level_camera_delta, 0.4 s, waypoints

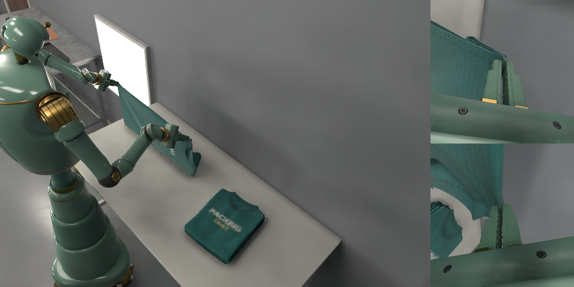R -84 1154 1268, 77 49 42, 18 -78 59, 4. L -523 1154 1721, 59 56 58, 41 -83 39, 5. Base. Camera 1496, 4 68 73, 100 -5 0

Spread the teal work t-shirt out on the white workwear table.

R457551458496500504502 L457551458495499504502 B500500500
